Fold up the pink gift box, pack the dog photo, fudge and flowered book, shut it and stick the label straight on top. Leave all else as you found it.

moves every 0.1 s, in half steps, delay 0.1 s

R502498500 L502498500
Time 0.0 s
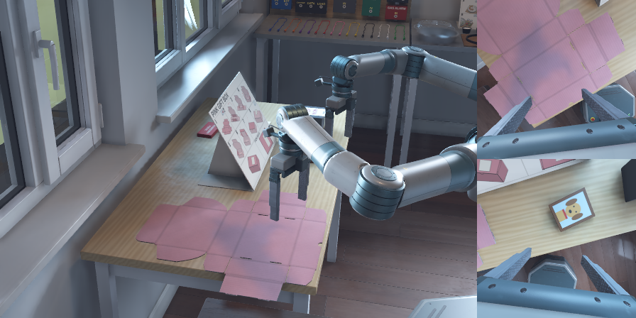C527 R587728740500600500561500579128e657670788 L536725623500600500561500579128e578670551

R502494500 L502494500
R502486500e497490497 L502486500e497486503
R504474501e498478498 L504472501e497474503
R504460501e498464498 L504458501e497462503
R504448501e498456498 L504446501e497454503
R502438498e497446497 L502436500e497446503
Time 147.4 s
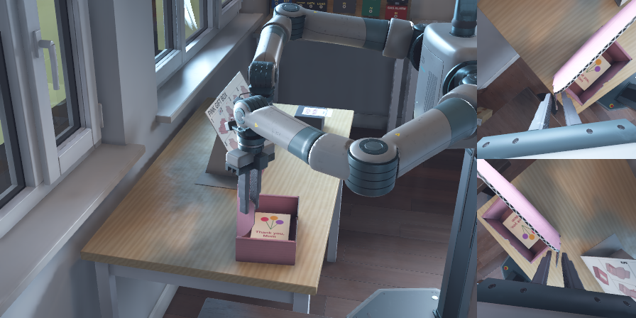C527 R517709665499600500448499585026e542623745 L508709596499600500571501571026e570647537

R572476561500516500500 L505384505500494500500
R555474577498542498500 L501362516500484500500
R511480571493564495500 L493364534500470498500
R470490553482574493500 L482372553500454498500e458422556
R440498527470574494500 L482398579500442498500e451418571
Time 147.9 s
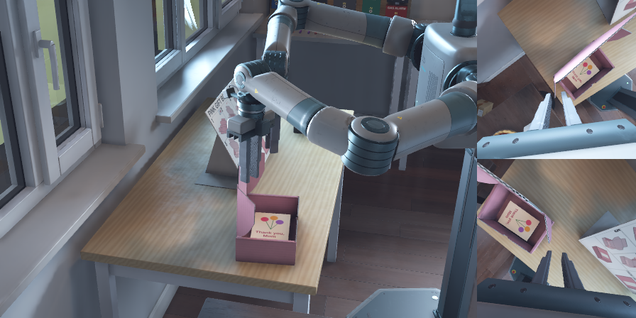C527 R525704677499600498471502596026e546619758 L508685599498600500562501578026e568636539

R421504504458570494500 L487432607500438498500e446434585
R429502494460554496500 L496466628500436498500e444464593
R456502493473532499500 L500488639500438498500e443480602
L501498616500450500500
R497498496 L502498571500470500500
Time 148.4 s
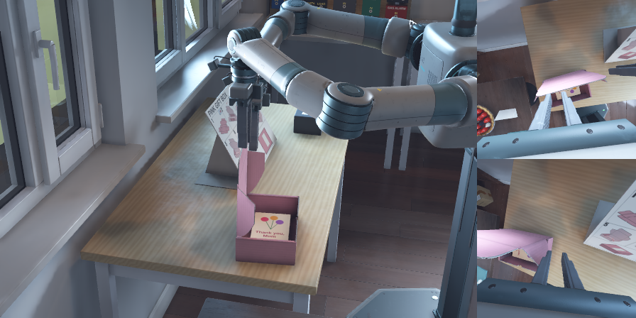C527 R512706678497597475512526596026e550627771 L505674626500600499518501598026e555623559

hold
hold
hold
hold
hold
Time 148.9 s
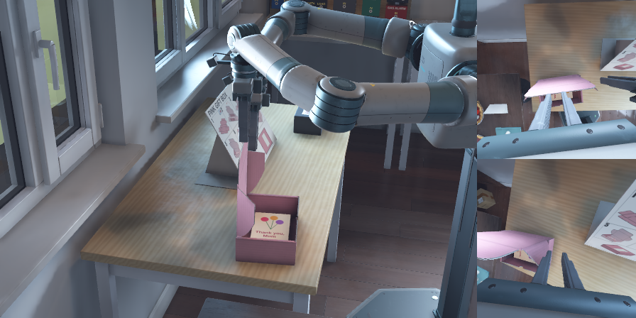C527 R511705678497597474512526596026e550627771 L505674629500600500512500599026e554623562

hold
hold
R504498497 L504500497
hold
hold
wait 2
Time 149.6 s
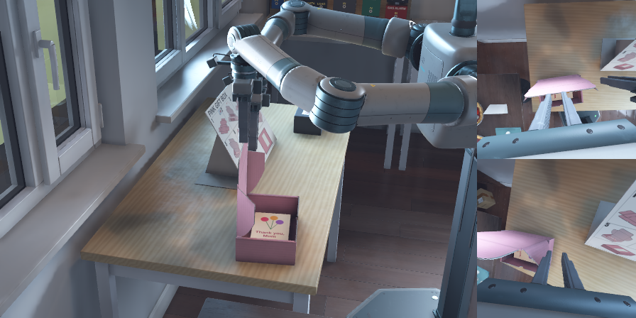C527 R512705677497597474512526596026e550627771 L505674629500600500512500599026e554623562

R502498502500500500474 L500500502500500500474
L498504500
L498514500
L500526500
L506530499
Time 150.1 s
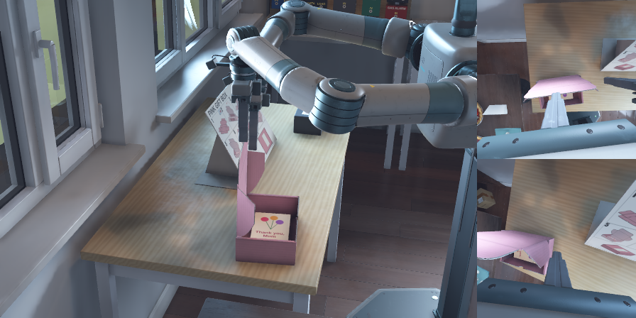C527 R512705678497597474512526596000e550627771 L504676629500600500512500599000e554624562

L512526500
L520520498
L528520496
L538526496
L544534495
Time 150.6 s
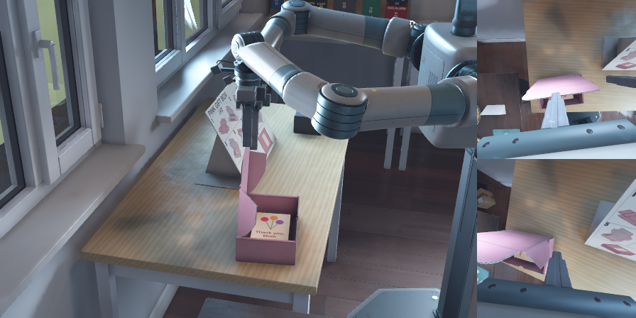C527 R512705678497597474512526596000e550627771 L507679628499600500512500599000e555626560

L546544495
L544556495
L538570496
R496502499 L532584496
L522576498
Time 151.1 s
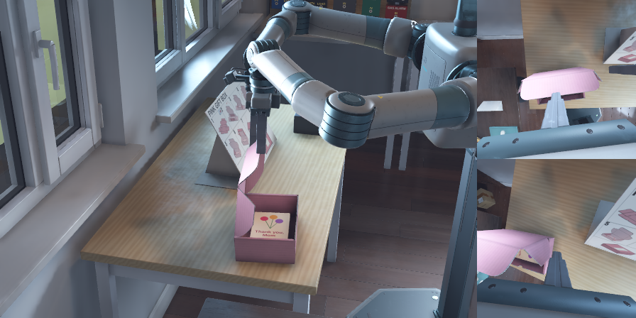C527 R512706678497597474512526596000e550627771 L517688627500600500512500599000e558632554

L518560498
L512554500e503528493
L504552499
L498540500
L496526501
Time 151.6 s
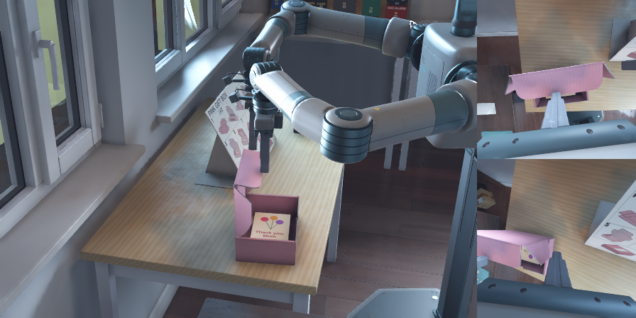C527 R512705678497597474512526596000e550627771 L519698627500600500512500599000e558636552

L498512500
L502502500
L508490498
L512474500
L514450499
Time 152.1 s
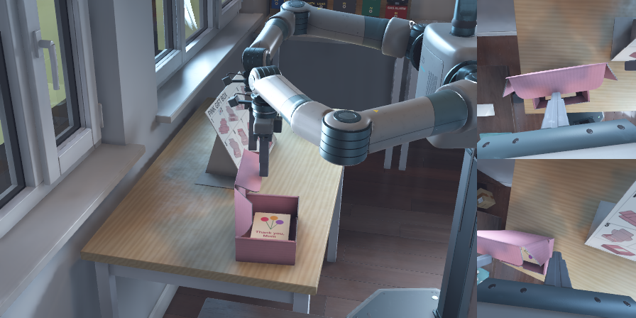C527 R512705678497597474512526596000e550627771 L519699627500600500512500599000e558637552

L516430499
L514414499
L511410492502500500500
L496428452506500499500
L482456402510500498500e547490431
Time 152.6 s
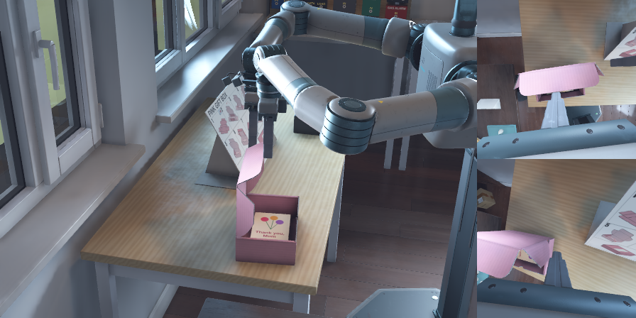C527 R511705678497597474512526596000e550627771 L520683625500600501512499599000e560629550

L470478365516500499500e563504411
L464490352518498498500e573512407
L458506355518500498500
L452526367516500499500
L441558390516500499500
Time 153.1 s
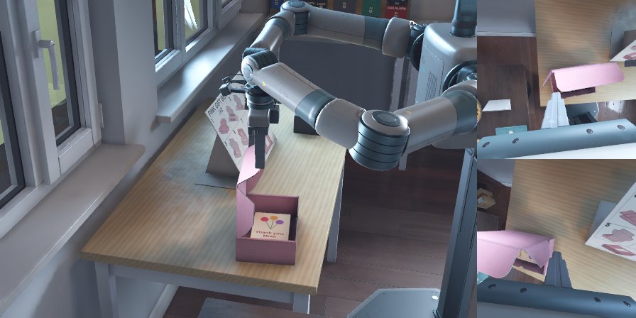C527 R512705677497597474512526596000e550627771 L512682595502599513512486598000e574632532

L436590415516500499500
L437616452516500499500
L445624483514500499500
L466592503e484542520
L483548508504498501500e492524512
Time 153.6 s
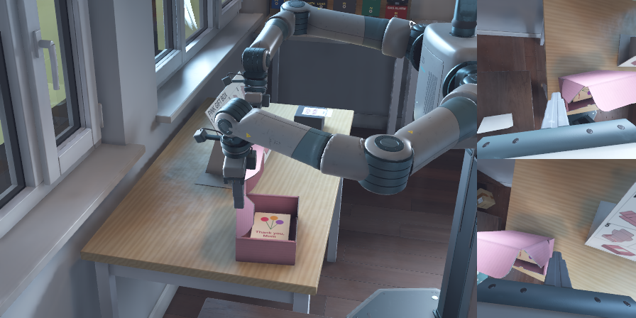C527 R511705677497597474512526596000e550627771 L500704584505597525512474596000e575645532

Le493506507
hold
L503498504498500502500
hold
hold
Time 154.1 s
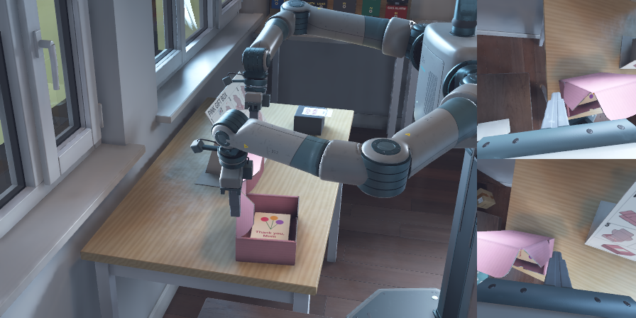C527 R512705677497597474512526596000e550627771 L499706585503597525511474596000e575645532

hold
hold
hold
R503498504
L502496502
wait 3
R499498476 L510498527
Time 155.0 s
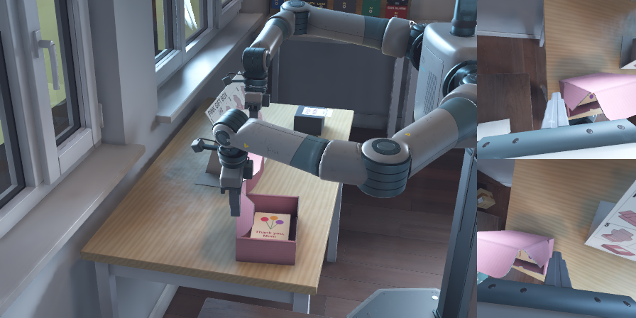C527 R512705678497597474512526596000e550627771 L499705585503597525511474596000e575645532

R494498450 L514498550
R492498432e474498434 L516498570
R494498430 L515498571
R497498437 L513498565
R502498449 L513498554
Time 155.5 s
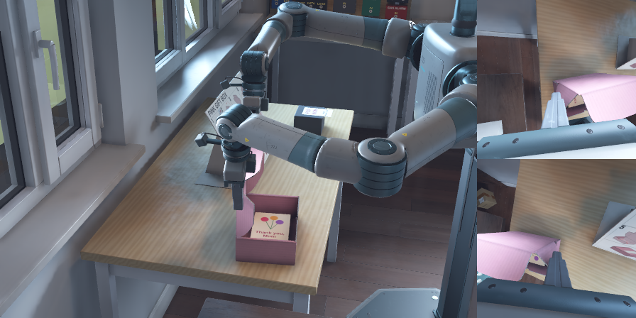C527 R510705667497597475512526596000e546626760 L501706596503597525511475596000e572646535

R505498466 L514498536
R511500483 L517500521
R521502494 L524502507
R535506493 L535506503502500500500e513500485
R547512492 L549512502
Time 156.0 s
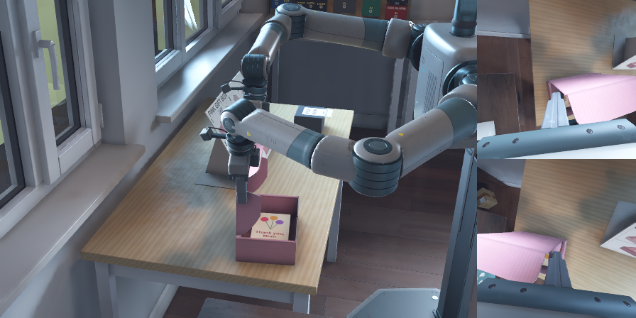C527 R512706661497597475512525596000e545626757 L505706600502597525511475596000e573646534

R557518490 L557520500
R560526492 L561526500
R560532492498498498500e498514502 L559534500
R556540493e498518500 L555540501
R551544491e497520496 L553546501
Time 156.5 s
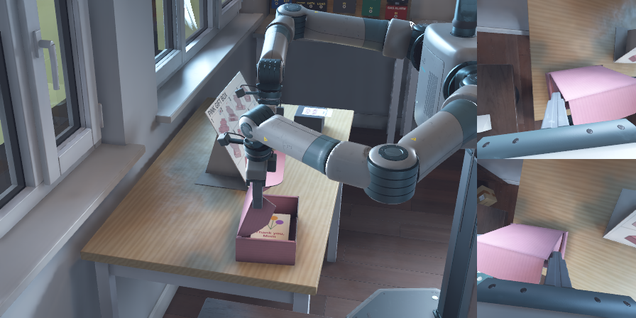C527 R523710660496597475511525596000e545627758 L516710599502597525511475596000e580648527

R547550492 L549550500
R544554493 L543554501
R538556494 L537558503
R532558496 L533560503
R525560495 L529562504
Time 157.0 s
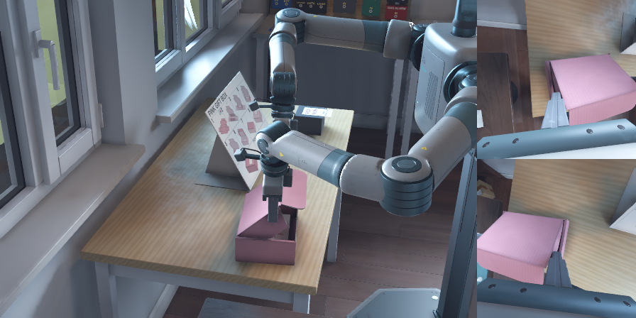C527 R532720659497597475511525596000e544633757 L525721598502597525511475596000e586653523

R524558495 L523560503
R516544497 L515544503
R510526498 L509526504
hold
R504500499 L505500505
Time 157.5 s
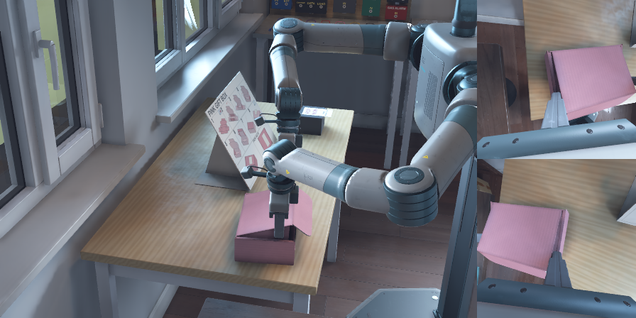C527 R535730658497597475511525596000e544639756 L528730598503597525511475596000e588657522

R500486500 L501486506
R496470499e498480502 L497470507
R486450501e500466502 L487450507e489492506
R478434502 L477434509e480474510
R468430504 L469430506e474468513
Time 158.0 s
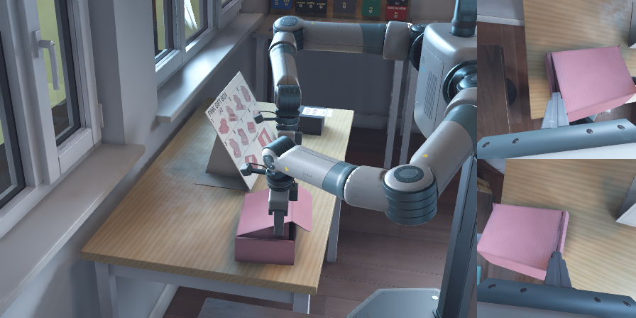C527 R535726658497597475511525596000e544636756 L527727598503597525511475596000e587655523

R465436509 L464434503
R474454522 L469452490
R486470531 L479470478
R496486529 L491486477
R502494518 L497494484
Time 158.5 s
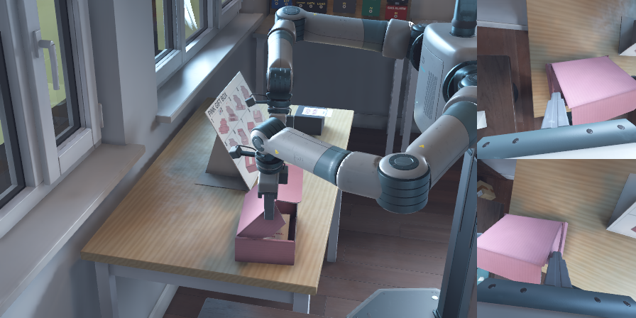C527 R528715661497597474511526596000e545629760 L521715597503597525511474596000e584650524

hold
hold
hold
hold
R529454510504502509500 L449500498
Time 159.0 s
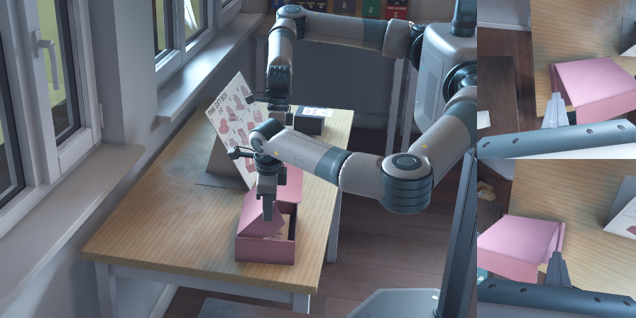C527 R528714663497597474511526596000e546629762 L520715594503597526511474596000e585649524

R554412513506502519500 L398506499
R575386489510502527500e507398474 L365524520
R578400453512502528500e494400424 L369546547498500500500
R563436407512502528500e482418361 L392564579
R538474376512502528500 L421574602496500503500
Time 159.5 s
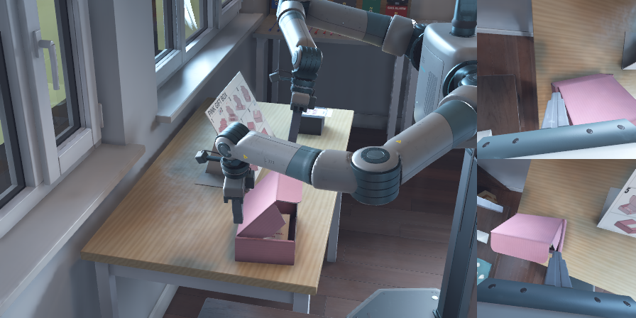C527 R541696657480596480509522597000e546611752 L496721600504597526511474596000e568653541

R516510358512500528500 L464574622
R502526361510500527500 L501570636e457536580
R500524402 L526562646
R502512451502500510500 L537556641498500502500
L529538602
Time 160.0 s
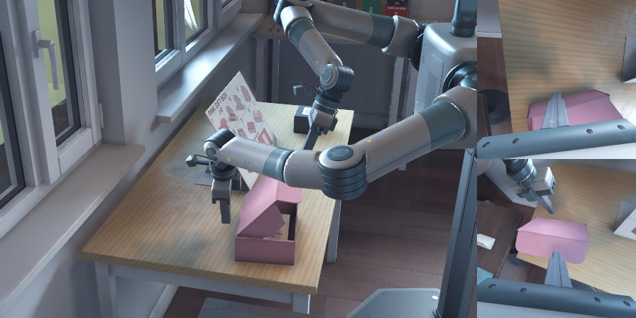C527 R543699633465593487506516599000e544609721 L494735625504597524512475596000e559659555

L516518556
hold
hold
hold
hold
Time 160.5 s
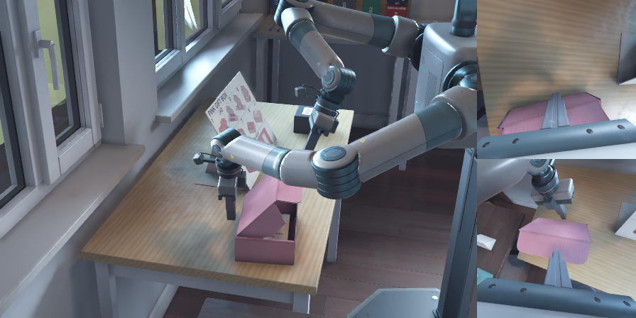C527 R543700632465593487506516599000e544609718 L496739634503597524512476596000e557663561

R501510504 L513502502
R501524504 L520506500
R502536502 L522506499
R504542499e494530491 L516502499
R506554501e494536489 L510498500
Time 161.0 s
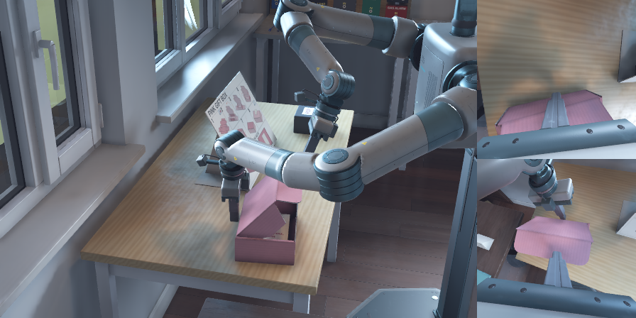C527 R542705633465593487506516599000e543613717 L499740634503597524512476596000e558664559

R504568501e492548489
R498580502e490560492
R491586504e491566494
R485582505e492562500
R481576506e494558499
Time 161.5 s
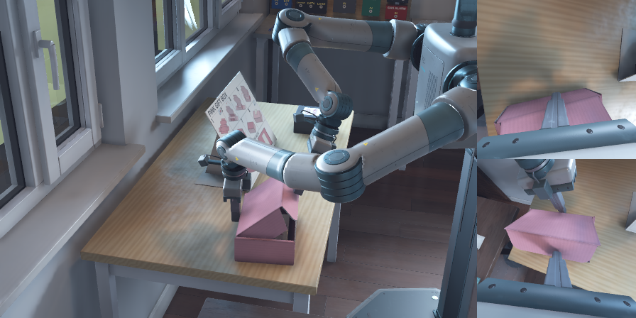C527 R542721633465593487506516598000e541624715 L499740634503597524512476596000e559664559

R480566504
R482556504
R489548504
R495538503
R498524502
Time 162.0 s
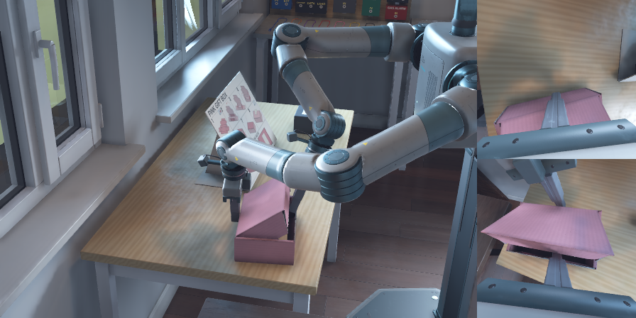C527 R538734633465593487506516599000e541634715 L499740634503597524512476596000e559664559

hold
hold
hold
L498454502
L496414499500498500500
L515394483
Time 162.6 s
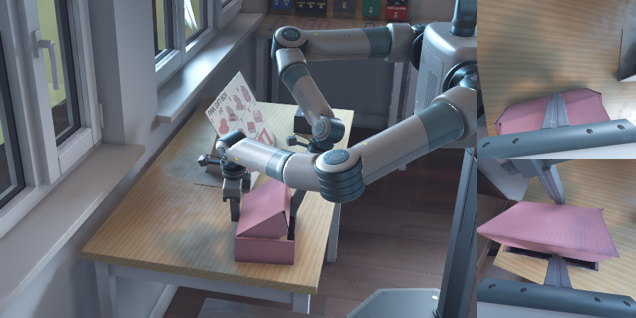C527 R538735633464593487506516599000e541635715 L499739634503597524512476596000e558663559

L546406464e519450445
L577426447
L588444443
L579480457500500498500
L558512476
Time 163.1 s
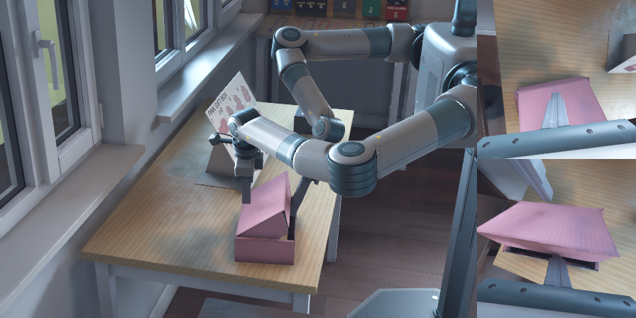C527 R538735633464593487506516599000e541635715 L511720625502597524511476596000e566653543

L537530492
L524530499
L518528500
L520534500
L516532501
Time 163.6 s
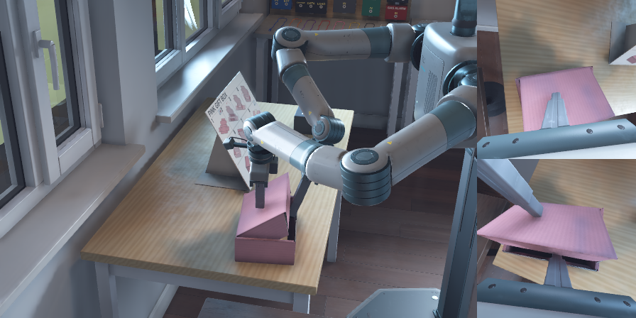C527 R538736633465593487506516599000e541636715 L517723623502597524511476596000e569656540

R502494502 L512526500
R505482503 L508518500
R513470503500498500500e500474502 L506512501
R533462501 L506516501
R553466501 L508522500
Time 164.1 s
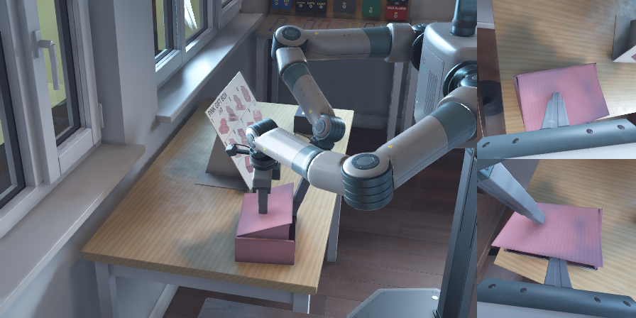C527 R539734633465593487506516599000e541634715 L518727623503597524510475596000e569657540

R562472524499500494500 L508530500
R558476551498500488500 L508532500
R554480573496500482500e496484578 L506536501
R551480581498500480500e497480584 L504536501e499514506
R554482583498500480500e501480586 L502528502
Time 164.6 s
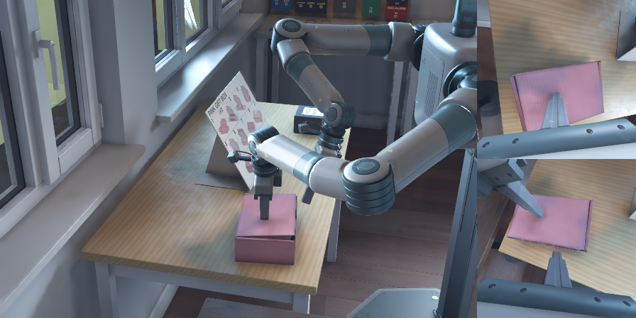C527 R550728640470594485506517598000e540630721 L519732623503597524511475596000e570660540

R551482577498500482500e503486585 L502510500
R536488556499500486500 L495476497496500501500
L486442491492500500500
L461420477482500502500
L442418465474500503500
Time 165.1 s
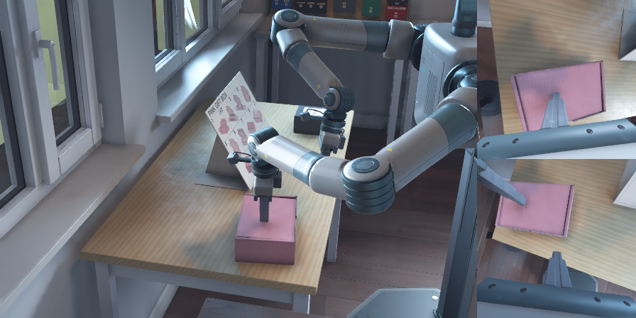C527 R558725653481597484508518598000e541627736 L518729622502598522511478597000e569656541

L428426456466500503500
L425436454466500503500e452438555
L444454467474500503500
hold
hold
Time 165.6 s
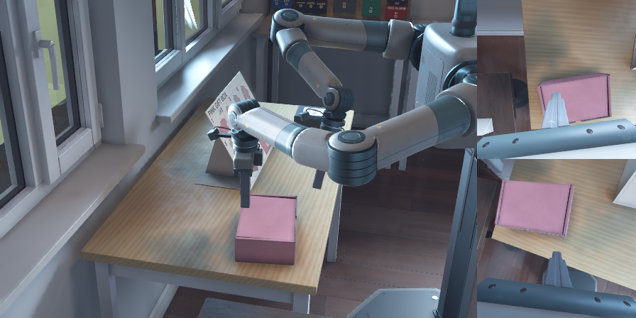C527 R558725653481597484508517598000e541627736 L505716613501600503511497599000e561646548

hold
hold
hold
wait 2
R502500502 L502500502
hold
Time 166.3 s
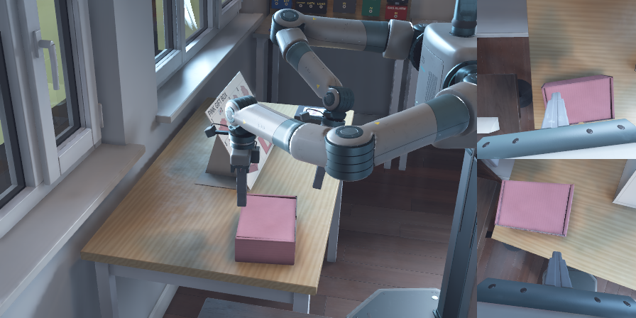C527 R558725653481597484508517598000e541627736 L503715613500600500511500599000e561645549

hold
L500498502
hold
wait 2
R489500555491504504530
R477502609482510510500
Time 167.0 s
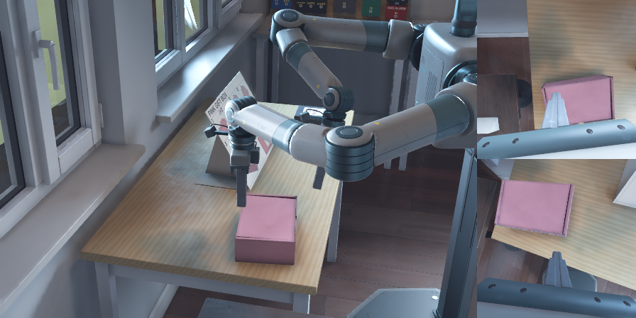C527 R558725655481597484508518598000e541627738 L503716612500600500511500599000e560645549

R470504651476514513500e549534719
R470504661474516513500e576538731
R469506657474516513500e602536730
R466506652474516512500e629532722
R470508651474516513500e651522708
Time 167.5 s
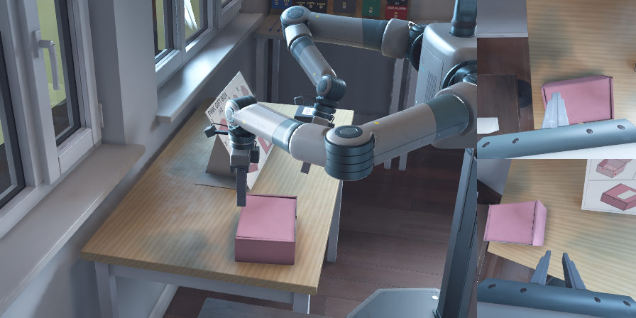C527 R550726687469590468516538591030e558635786 L503715613500600500511500599000e561645549

R476512652474516513500e670518690
R493512653476516513500
R509508651476516511500
R530504645476516511500
R547500637478516513500
